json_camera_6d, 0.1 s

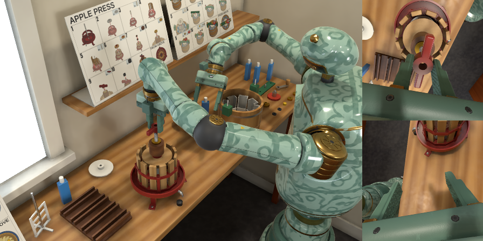R 91 -58 1437, -24 97 2, -92 -24 32, 72. L -85 21 1271, -1 81 59, 83 33 -45, 29. Base. Camera 1057, 1 -81 -59
{"right": {"position": [0.091, -0.058, 1.437], "rotation": [-0.313, -0.054, -0.948, -0.918, -0.237, 0.317], "gripper": 0.072}, "left": {"position": [-0.085, 0.021, 1.271], "rotation": [0.563, -0.481, 0.672, 0.826, 0.334, -0.454], "gripper": 0.029}, "base": [0.000, 0.000, 0.000]}

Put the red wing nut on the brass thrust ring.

{"right": {"position": [0.091, -0.057, 1.436], "rotation": [-0.312, -0.054, -0.948, -0.919, -0.238, 0.316], "gripper": 0.072}, "left": {"position": [-0.086, 0.023, 1.275], "rotation": [0.563, -0.482, 0.671, 0.826, 0.337, -0.452], "gripper": 0.000}, "base": [0.000, 0.000, 0.000]}
